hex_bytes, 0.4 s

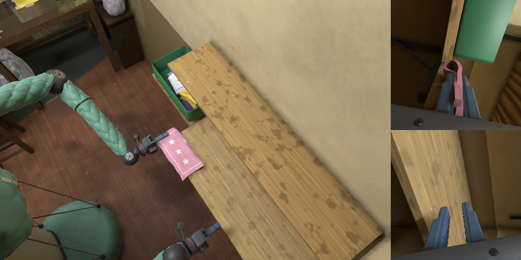R 64 1214 143, 77 31 55, 26 -95 18, 20. L -169 1290 594, 83 0 55, 1 -100 -1, 7. Base. Camera 2079, -2 90 43, 100 2 0

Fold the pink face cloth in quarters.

800800800800800800D087D887E7FE8137FC9D4EF7800800800
